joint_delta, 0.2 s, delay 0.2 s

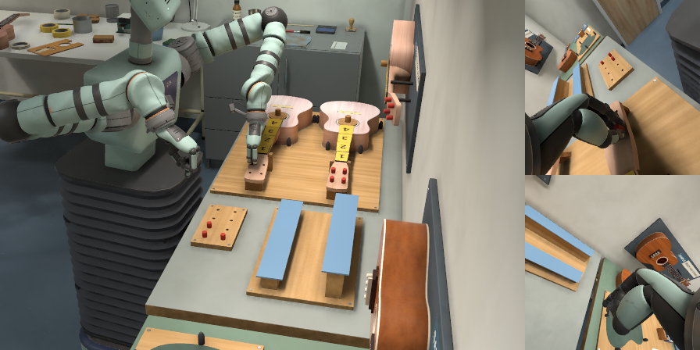R joints 108 124 -79 125 118 -87 67, 381 -434 287, 0 1 -100, 97 -25 0, 0, tips 17 37 67, 15 39 104, 5 37 62. L joints 112 58 -110 131 82 -37 41, 363 59 73, -1 14 -99, -30 95 13, 5, tips 13 -30 104, 21 -47 106, 5 -47 105. Torso joints 236. Base. Camera 893 -1485 934, -27 83 -49, 95 32 2

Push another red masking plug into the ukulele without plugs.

Rt500500500i500502501m500500500 L499501500503497499504501t500501500i500499500m500499500 B500500500
